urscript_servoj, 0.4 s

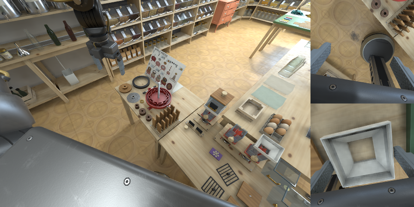R joints 29 81 -121 111 3 -29 -54, 79 -508 49, 0 0 -100, -53 -84 0, 110. L joints 137 45 -129 112 -75 28 150, 472 361 508, 0 0 -100, 0 -100 0, 110. Torso joints 923. Base. Camera 121 24 831, 57 20 -80, 33 -94 0
servoj([0.4979, 1.4082, -2.1177, 1.9295, 0.0492, -0.4983, -0.9457]) # right
rq_move(0) # right
servoj([2.3862, 0.7823, -2.2484, 1.9569, -1.3169, 0.4869, 2.6148]) # left
rq_move(0) # left
set_torso([0.923])
set_base([0.000, 0.000, 0.0000])

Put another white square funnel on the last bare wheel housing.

servoj([0.4915, 1.3910, -2.1186, 1.9106, 0.0572, -0.4955, -0.9405]) # right
rq_move(26) # right
servoj([2.3865, 0.7823, -2.2482, 1.9576, -1.3170, 0.4868, 2.6156]) # left
set_base([0.000, 0.000, -0.0003])
